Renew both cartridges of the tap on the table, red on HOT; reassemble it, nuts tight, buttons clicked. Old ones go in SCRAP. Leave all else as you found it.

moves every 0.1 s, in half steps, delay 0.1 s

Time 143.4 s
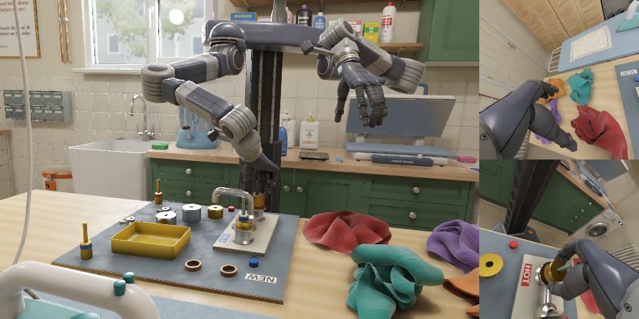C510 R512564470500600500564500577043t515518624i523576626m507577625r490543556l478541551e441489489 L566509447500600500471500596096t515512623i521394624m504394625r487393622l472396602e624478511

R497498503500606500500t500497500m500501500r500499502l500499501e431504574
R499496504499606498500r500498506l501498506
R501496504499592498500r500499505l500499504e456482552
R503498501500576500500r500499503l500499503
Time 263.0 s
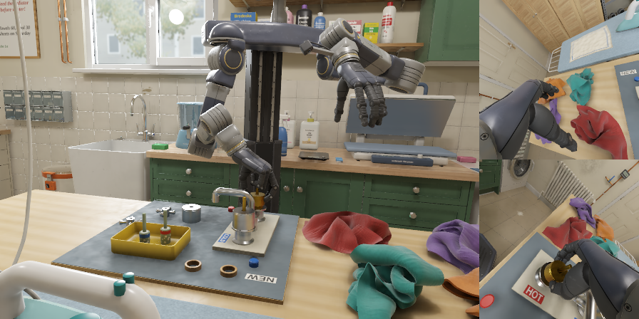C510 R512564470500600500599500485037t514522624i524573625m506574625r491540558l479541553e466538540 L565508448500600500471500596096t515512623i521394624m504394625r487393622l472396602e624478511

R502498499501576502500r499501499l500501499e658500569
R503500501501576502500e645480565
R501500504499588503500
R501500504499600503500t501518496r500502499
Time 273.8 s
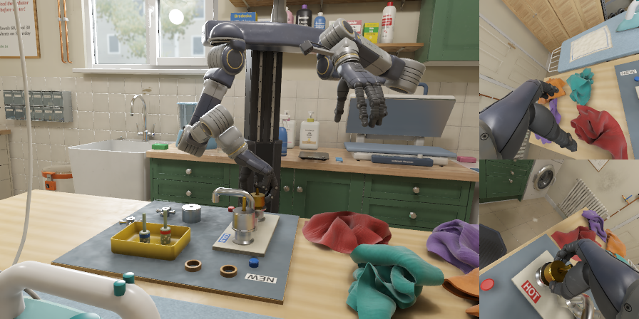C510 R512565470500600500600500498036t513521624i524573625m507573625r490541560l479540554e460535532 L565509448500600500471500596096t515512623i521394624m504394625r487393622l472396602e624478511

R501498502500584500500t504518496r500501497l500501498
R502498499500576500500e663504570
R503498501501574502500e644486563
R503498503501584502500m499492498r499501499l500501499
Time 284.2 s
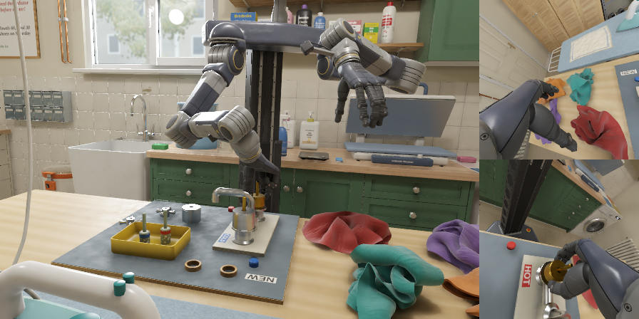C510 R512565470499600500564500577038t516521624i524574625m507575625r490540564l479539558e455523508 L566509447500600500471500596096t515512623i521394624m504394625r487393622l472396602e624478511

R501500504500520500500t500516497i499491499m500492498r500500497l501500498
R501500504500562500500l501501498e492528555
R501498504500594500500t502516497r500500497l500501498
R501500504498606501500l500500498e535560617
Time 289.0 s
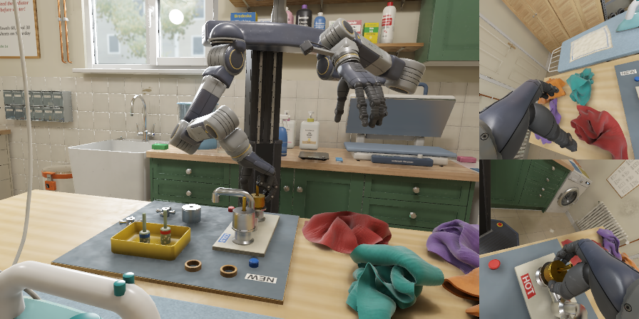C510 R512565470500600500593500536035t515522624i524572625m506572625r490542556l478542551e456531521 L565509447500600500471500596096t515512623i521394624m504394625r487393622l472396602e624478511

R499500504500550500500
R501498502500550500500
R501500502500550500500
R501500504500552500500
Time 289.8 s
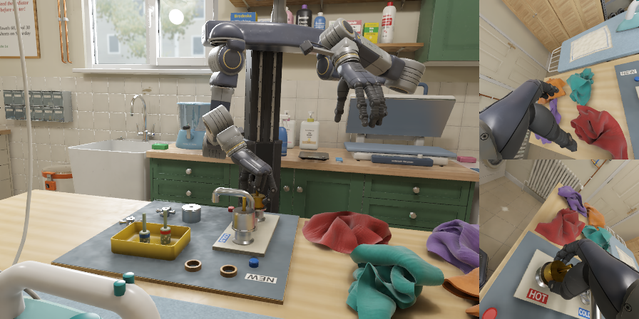C510 R512565470500600500592500461035t515521624i524572625m505572625r490542556l478542551e478541546 L565509448500600500471500596096t515512623i521394624m504394625r487393622l472396602e624478511

R501498502500552500500e618488542
R501498502501552502500
R501500502499552503500
R501500502498550501500e584466538
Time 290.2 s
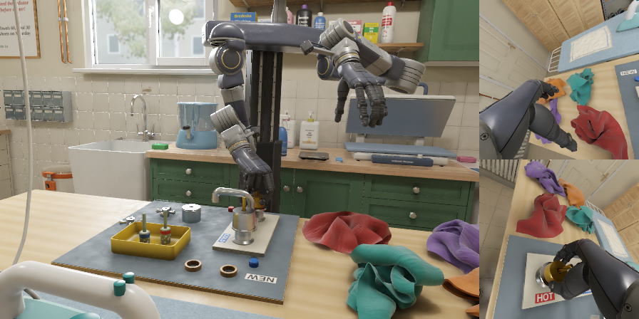C510 R512565470500600500570500429035t513521624i525571625m505572625r490542556l478542551e502538556 L566509448500600500471500596096t515512623i521394624m504394625r487393622l472396602e624478511

R499498503500550500500
R498498501500552500500
R498498501499544503500t510532490r499501500e558462525
R498498501499530503500
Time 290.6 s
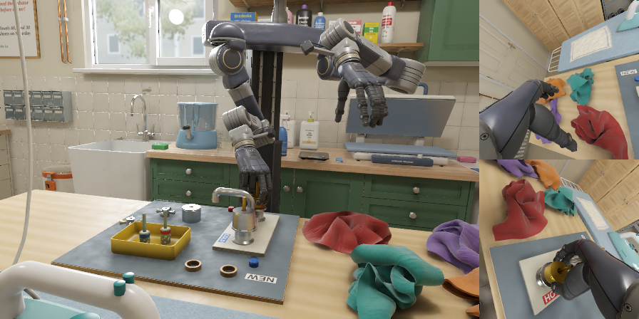C510 R513565470500600500539500408035t509522624i525570625m506572626r490542556l478542551e519531564 L566509448500600500471500596096t515512623i521394624m504394625r487393622l472396602e624478511

R499500503500496500500
Rt514532490
hold
hold
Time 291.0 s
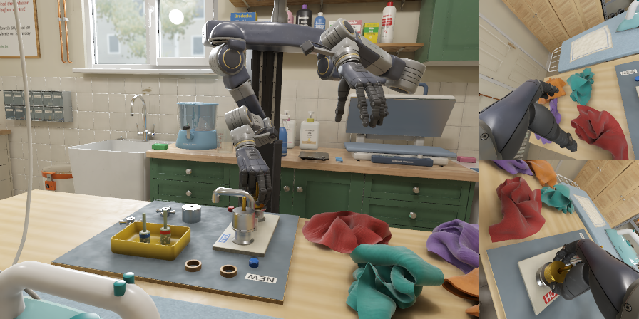C510 R513565470500600500538500408035t511521624i525571625m506572626r490543556l478542551e521529565 L566509448500600500471500596096t515512623i521394624m504394625r487393622l472396602e624478511

hold
Rt510526493i497487497m500487496
R499502503t504510499i499495499m500495499
R499500503t500499500i500501500m500501500
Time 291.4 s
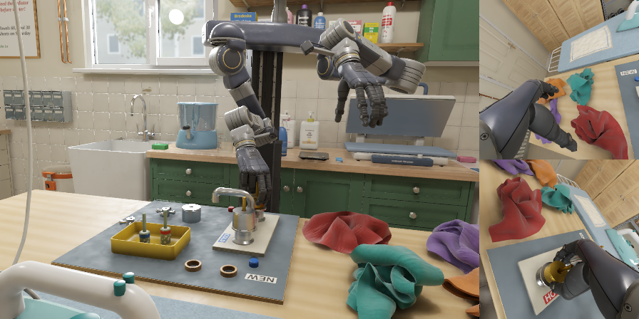C510 R513565470500600500539500408035t511521624i525571625m506572626r490543556l478542551e521529565 L566509448500600500471500596096t515512623i521394624m504394625r487393622l472396602e624478511

R499494503
R497472503500500500500t500499500i500502500m500501500
R492446502500496500500t500498500i500502500m500502500
R471430503500492500500t501493500i499506500m500506500r500499502l500499501
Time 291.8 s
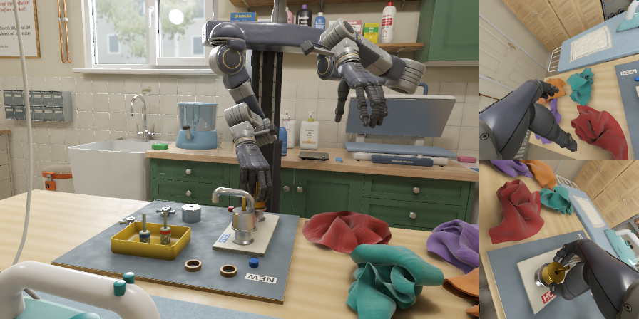C510 R512561470500600500539500408040t511519624i526573626m506574626r490543556l478542551e520530565 L566509448500600500471500596096t515512623i521394624m504394625r487393622l472396602e624478511

R449428504499488498500t502487500i499513500m500513500r500498503l501498503e413548444
R425440507499484498500t503490500i499511500m500510499r501497504l501498506e365552444
R404458509502484499500r500499506l500500504e346538452
R394480509502484499500t502499500i499502500r500500504l500500502e379518463
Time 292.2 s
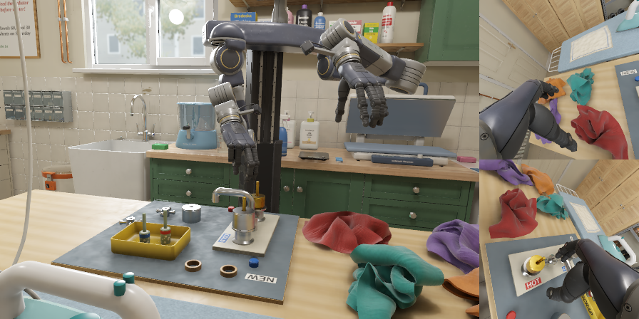C510 R500547471500600500548500412063t513508624i525585626m506586625r490540560l478540555e503539555 L566509448500600500471500596096t515512623i521394624m504394625r487393622l472396602e624478511

R393498507500484500500r500500504l500500502e423506474
R399522507500484500500
R411544505500482500500r500500502
R427568507500484500500l501500501
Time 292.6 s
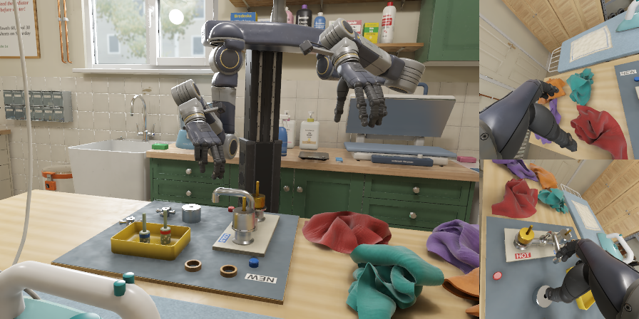C510 R477549472500600500558500419064t515507624i524587626m506587625r490540565l478540558e484541549 L565508448500600500471500596096t515512623i521394624m504394625r487393622l472396602e624478511

R449582506500486500500r500500501
R472574505498488501500
R490554503499490503500l500499501
R499530503
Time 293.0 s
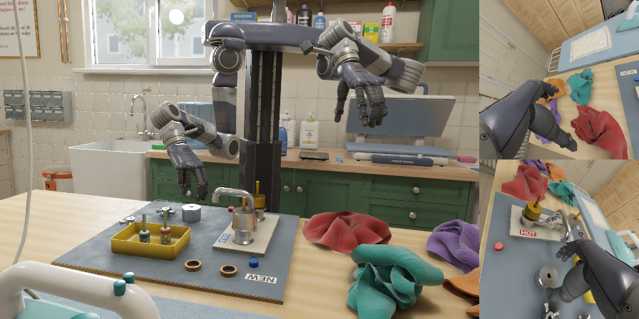C510 R467565473501600500566499425064t515507624i524587626m506587625r490540566l479540559e485541549 L565509448500600500471500596096t515512623i521394624m504394625r487393622l472396602e624478511

hold
R501500502500500500500
R501498502
hold
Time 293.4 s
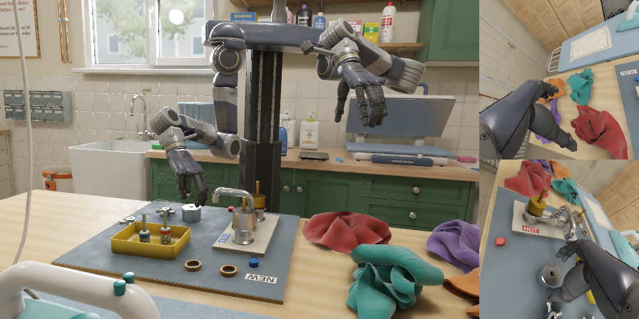C510 R467568473500600500567500426064t515507624i524587626m506587625r490540566l478539559e487541549 L566509448500600500471500596096t515512623i521394624m504394625r487393622l472396602e624478511

R500512500
R499530498t500502500i500499500m501498500
R500532500500498500500t500505500i500496500m501495500
R501524502m500495500
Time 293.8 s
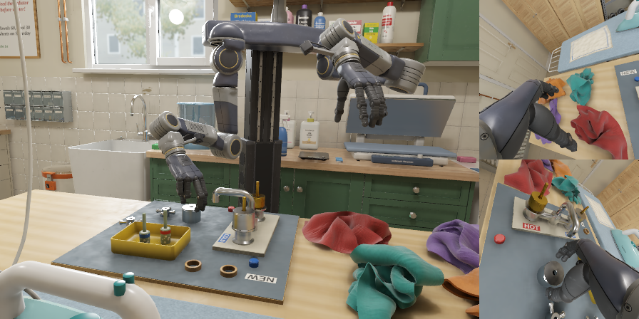C510 R467572472501600500568500426062t515508624i524586626m506586625r490540566l478539559e487541549 L565509448500600500471500596096t515512623i521394624m504394625r487393622l472396602e624478511

R501514502t500505500i500496500m500495500
R499508503t500504500i500495500m500495500
Rt500504500m500495500
Rt500504500i500495500m500495500
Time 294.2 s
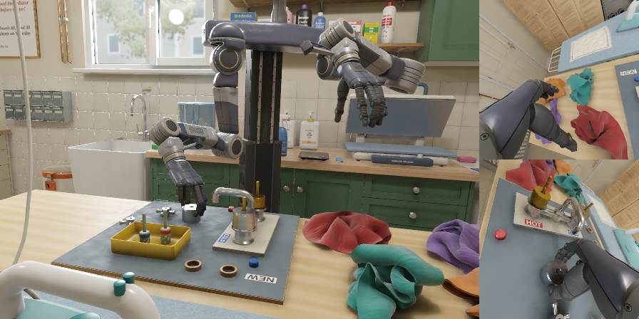C510 R467575472500600500568500427050t515514624i524580626m506579625r490540566l478539559e488541549 L565509448500600500471500596096t515512623i521394624m504394625r487393622l472396602e624478511

Rt500499500i500495500m499500500
Rt500499500i500499500m500499500
Rt500506499i500498499m500498499r500500499
Rt501513499i499496499m500495499r500500497l501501498
Rt501516498i499494499m500493499
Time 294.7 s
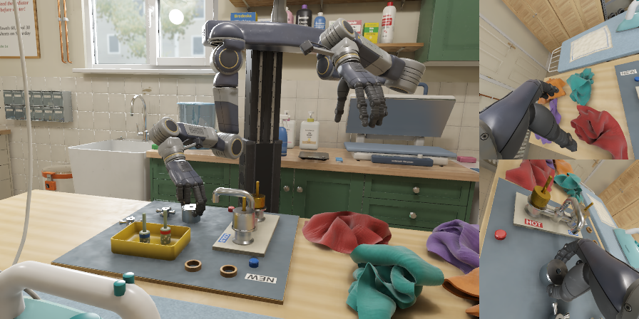C510 R467575472500600500568500427049t515513624i524577626m506577625r490540566l478539559e488541549 L566509448500600500471500596096t515512623i521394624m504394625r487393622l472396602e624478511

Ri499493499r500500497l501501497
Rt501515498i499492499m500492498r500500497
Rr500500497l500500498
R501482504r500500497l500500498
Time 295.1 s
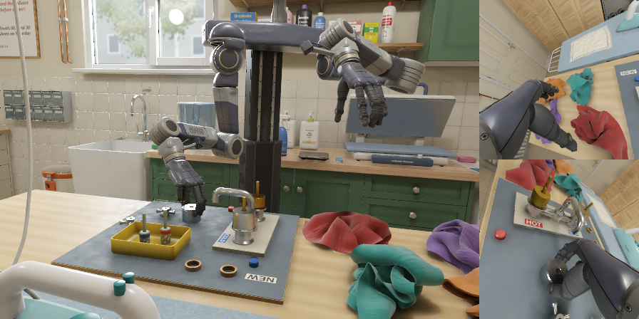C510 R467575472500600500568500427046t515516624i524577625m506576625r490540562l479540556e488541549 L565509448500600500471500596096t515512623i521394624m504394625r487393622l472396602e624478511

R503460503500498500500
R507432502500494500500i500492499r500501497l500501498
R515408500500490500500
R530400501500488500500l500501498
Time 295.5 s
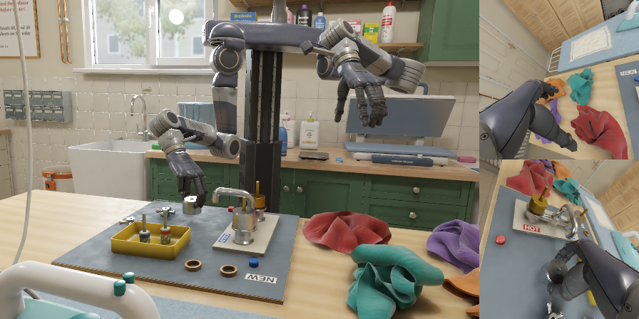C510 R467567472500600500569500428045t515516624i524577625m506576625r490540559l479540554e485541549 L565509448500600500471500596096t515512623i521394624m504394625r487393622l472396602e624478511

R548406499500488500500r499501498l500501498
R567420500500488500500
R584434499500488500500
R594452499499488498500r500502499
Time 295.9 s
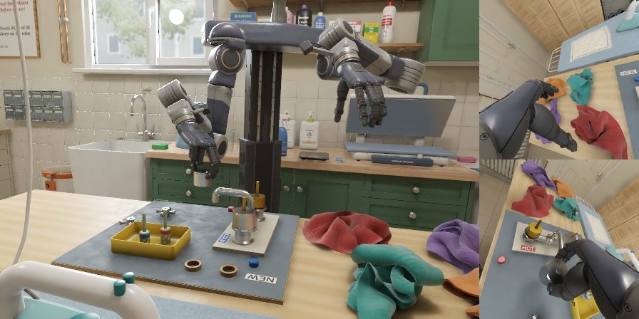C510 R477547471500600500576500435045t515516624i524577625m506576625r490542556l478542551e474540544 L565509448500600500471500596096t515512623i521394624m504394625r487393622l472396602e624478511

R601470499499488498500
R602486497500488500500
R602496497500488500500
R584502499499490498500
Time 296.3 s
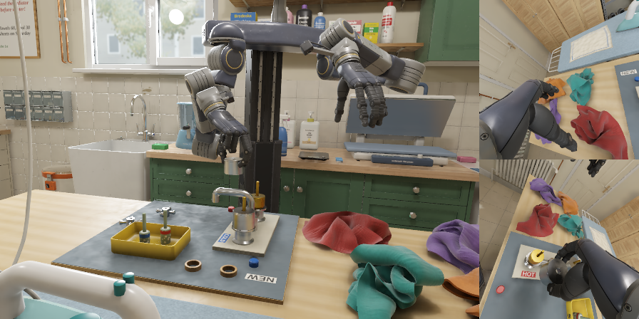C510 R496540471500600500581500441045t515516624i524577625m506576625r490543556l478542551e470539539 L566509448500600500471500596096t515512623i521394624m504394625r487393622l472396602e624478511

R557506501499494498500
R530504503
R511502503
hold
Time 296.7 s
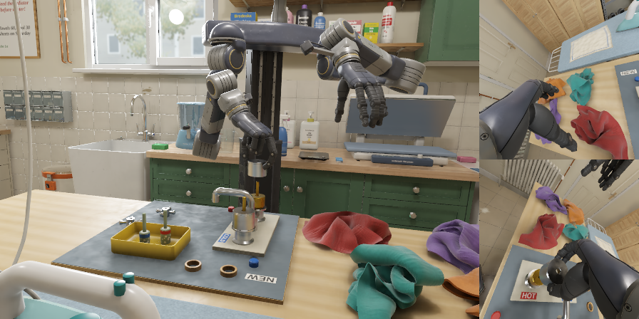C510 R512541470500600501584501446045t515516624i524577625m506576625r490543556l478542551e471539536 L566509447500600500471500596096t515512623i521394624m504394625r487393622l472396602e624478511

hold
hold
hold
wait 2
R499500503
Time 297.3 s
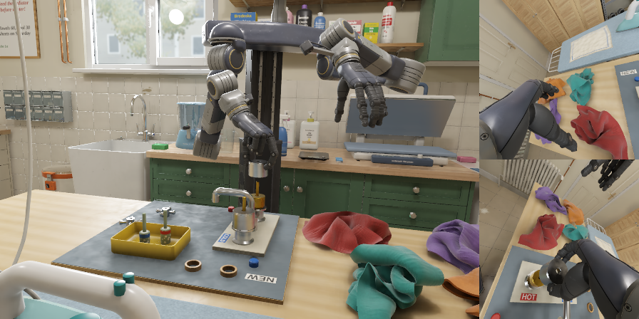C510 R512541470500600500584500446045t515516624i524577625m506576625r490543556l478542551e471539537 L566509448500600500471500596096t515512623i521394624m504394625r487393622l472396602e624478511

hold
hold
R500516500
R502534499500498500500
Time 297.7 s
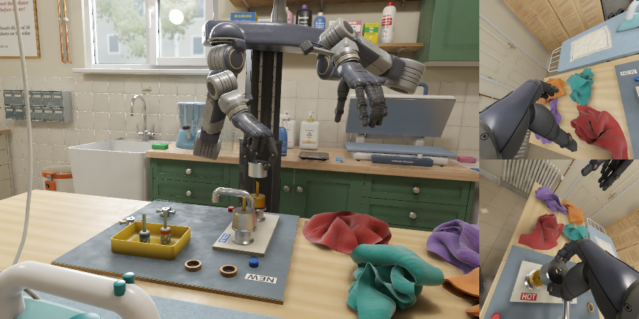C510 R512541470500600500584500446045t515516624i524577625m506576625r490543556l478542551e471539537 L566509448500600500471500596096t515512623i521394624m504394625r487393622l472396602e624478511

R503544501
R501544502
R501538502
R501532504
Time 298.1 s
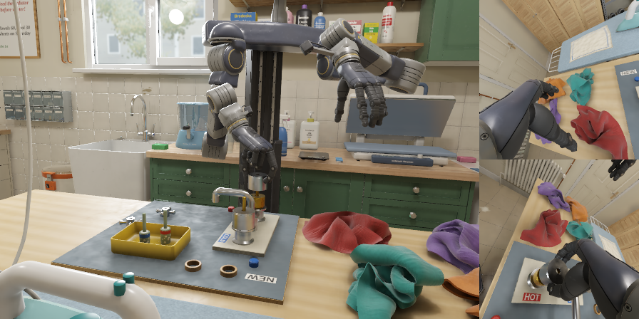C510 R512551469500600501585500447045t515516624i524577625m506576625r490543556l478542551e477540543 L566509448500600500471500596096t515512623i521394624m504394625r487393622l472396602e624478511

R499522503
R499514503
R499506503
hold
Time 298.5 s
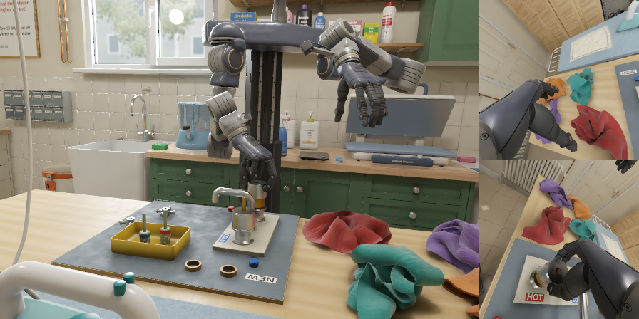C510 R512556470500600500585500447045t515516624i524577625m506576625r490543556l478542551e482541547 L566509448500600500471500596096t515512623i521394624m504394625r487393622l472396602e624478511

hold
R501518502
R501536502
R501534502
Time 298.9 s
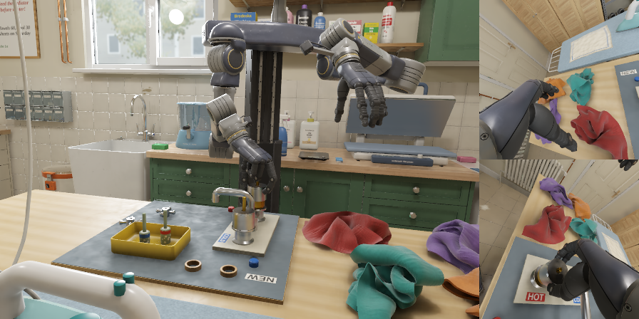C510 R512559469500600500585500447045t515516624i524577625m506576625r490543556l478542551e483541548 L565509448500600500471500596096t515512623i521394624m504394625r487393622l472396602e624478511

R501524502
R499512503
hold
R499500503
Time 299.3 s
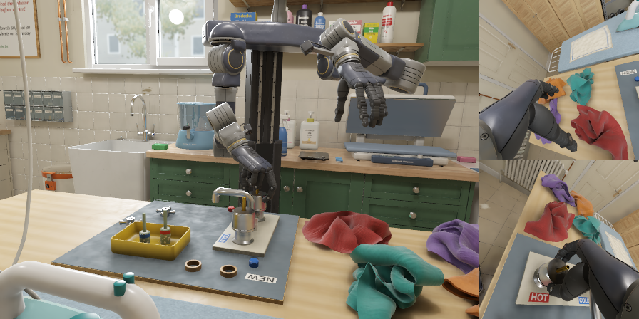C510 R512563469500600500585500447045t515516624i524577625m506576625r490543556l478542551e486541551 L566509448500600500471500596096t515512623i521394624m504394625r487393622l472396602e624478511

hold
Rt501512498i499494499m500495499
R501502502t500504500i500498500m500498500
Rt500499500i500501500m500501500
Rt500498500i500502500m500502500
R499496503t500497500i500504500m500504500
R499480503t500496500i500504500m500504500
R501462502t500494500i500507500m500508500r500498504l501498502
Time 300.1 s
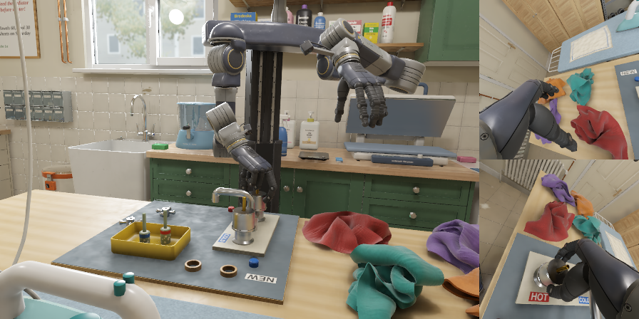C510 R512563469500600501585500447052t515512625i524580625m506579625r490543556l478542551e486541551 L566509448500600500471500596096t515512623i521394624m504394625r487393622l472396602e624478511

R501460504l500499503
R501468504r500498507l501498506
R501482502r500500504
Rr500500504l500500503
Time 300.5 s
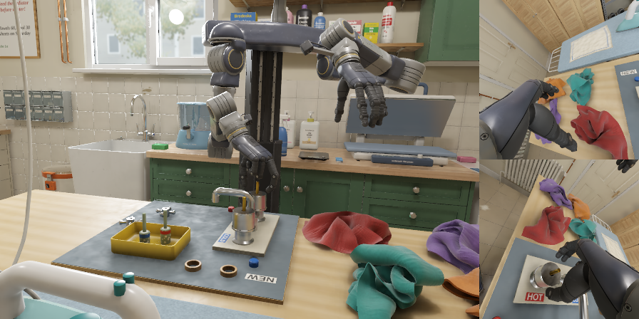C510 R512555469500600500585500447063t515507625i524586625m506586625r490541562l479540556e482541547 L566509448500600500471500596096t515512623i521394624m504394625r487393622l472396602e624478511

Rl500500502
Rr500500502l500500502
hold
Rt500498500i498503500m500495499
Rt500492501i496510501m499479490
Rt500486500i493515500m499465472r500499501
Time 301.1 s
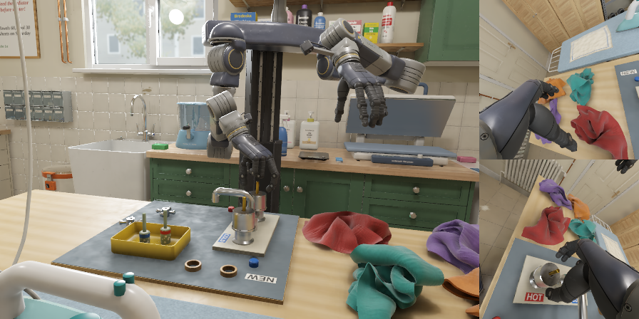C510 R512555469500600500585500447064t515507624i524587625m506585625r490541565l478539559e481541547 L566509448500600500471500596096t515512623i521394624m504394625r487393622l472396602e624478511

Rt500484498i493515498m500466461
Rm502481463
hold
hold
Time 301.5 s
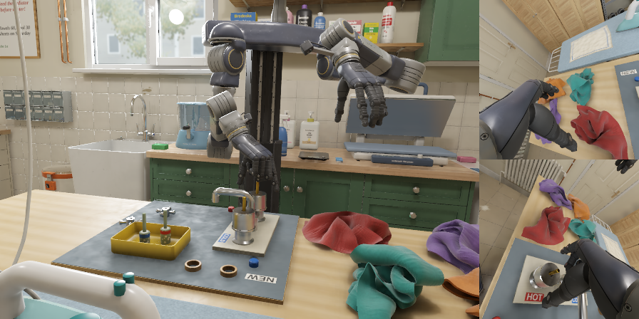C510 R512555469500600500585500447070t515490624i516605624m506545584r490540566l478539559e481541547 L566509448500600500471500596096t515512623i521394624m504394625r487393622l472396602e624478511

Rm500500497
hold
R499496503t501509501i500496501m500500499
R489480504498504501500t501517502i500489502
R475464506498508501500t500515501i500488501e480498490
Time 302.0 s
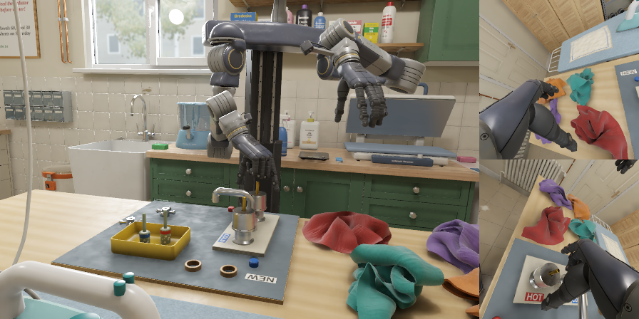C510 R512555469500600500585500447069t515490623i515604624m506544575r490540566l478539559e481541547 L566509448500600500471500596096t515512623i521394624m504394625r487393622l472396602e624478511

R447468511500510500500t500512500i500487500
R421482515500512500500t500511500i500489500
R409498516500514500500t500513500i500488500
R404512516502516499500t500512500i500488500
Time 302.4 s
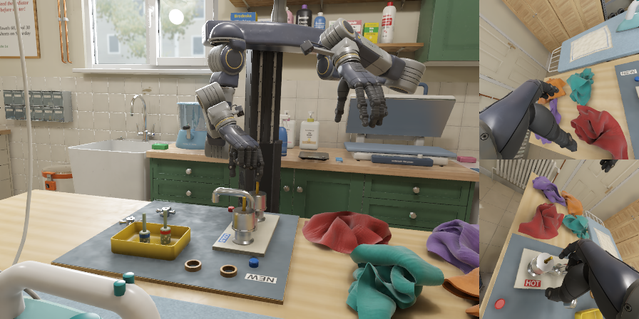C510 R501549471500600499580500441042t515509624i515587625m506544575r490540566l478539559e481541547 L566509448500600500471500596096t515512623i521394624m504394625r487393622l472396602e624478511

R404522514500516500500t500508500i500489500
R406528515500514500500t500501500i500497500m500500499
R406530515501514502500t500499500i500498500m500499500
R406534515501514502500t500500499i500497500
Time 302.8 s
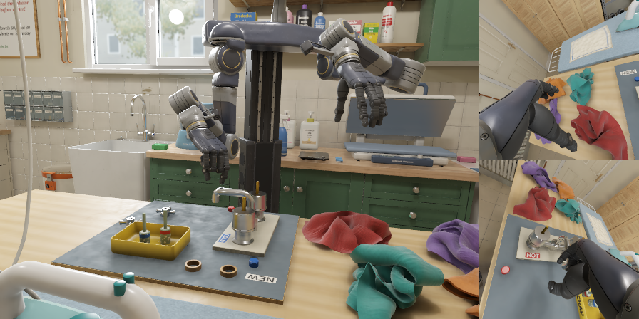C510 R480553474501600499573499432024t515520625i515575626m506544574r490540566l478539559e485541549 L566509448500600500471500596096t515512623i521394624m504394625r487393622l472396602e624478511

R408538515501516502500t500507499i500491499m500500498r500500498l501500499
R410540514500516500500t500502500i500498500m500501500r499500500l501500500
R416542514500514500500t500507499i500494499m500500499r500500499l500500499
R426544513501512502500t500498500i500503500m500500501r500500501l500500501
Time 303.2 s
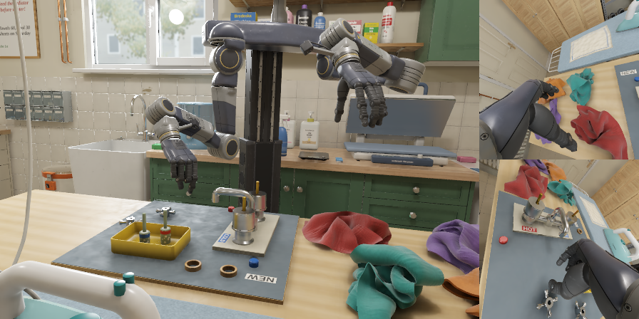C510 R460562477501600500564499424018t515523624i516570625m506543573r490540565l479539559e484541548 L565509448500600500471500596096t515512623i521394624m504394625r487393622l472396602e624478511

R448540508501510502500m500500501
R470530505501508502500
R489514504
hold
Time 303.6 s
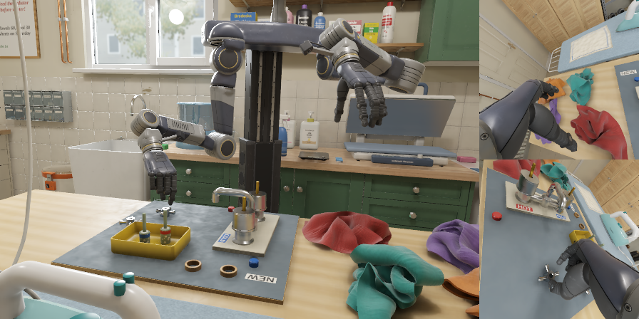C510 R447571478501600500558500419021t515522624i516572625m506543574r490540566l479539560e482541547 L565509448500600500471500596096t515512623i521394624m504394625r487393622l472396602e624478511

R501498504498500501500
hold
hold
R503518501500506500500t500503500i500497500
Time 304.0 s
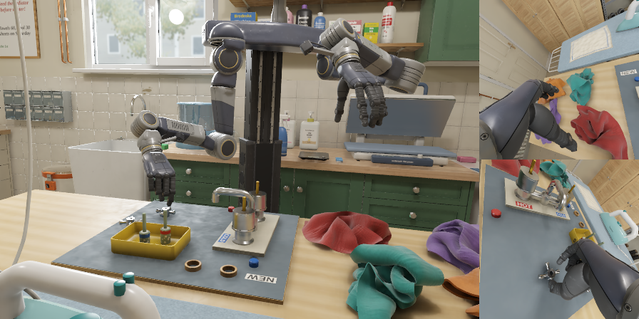C510 R447571479500600499558500419022t515521624i516572625m506544574r490540566l479539560e482541547 L565509448500600500471500596096t515512623i521394624m504394625r487393622l472396602e624478511

R504536501500510500500t500504500
R504536501500508500500i500496500
R501526502t499503500i499496500
R501514502t499503500i499496500
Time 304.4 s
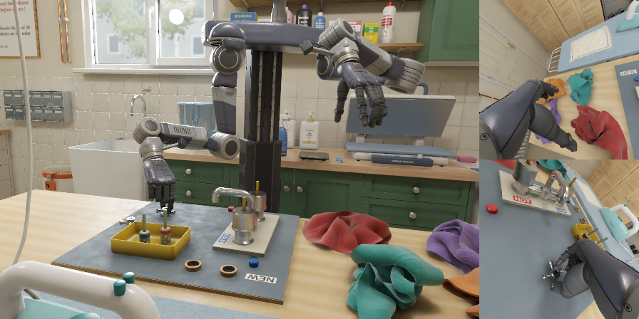C510 R447577478500600500554500416017t515525624i516570625m506543574r490540566l479539560e486541548 L565509448500600500471500596096t515512623i521394624m504394625r487393622l472396602e624478511

Ri500496500
R501500502t500503500i500495500
Rt500503500i500495500
Rt500503500i500495500
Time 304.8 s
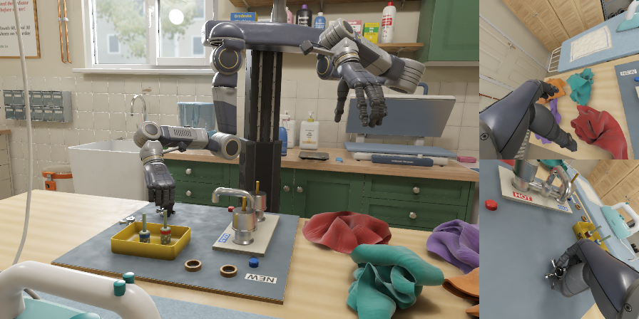C510 R447579478500600500553500416011t515528624i515565625m506543574r490540566l479539560e486541548 L565509448500600500471500596096t515512623i521394624m504394625r487393622l472396602e624478511

Rt501500500i500499499
Rt501506499i501493498m500500499r500500499l500500499
Rt501513497i502487496m500500497r500500497l500500497
R501496504t501517495i502484495l501500497
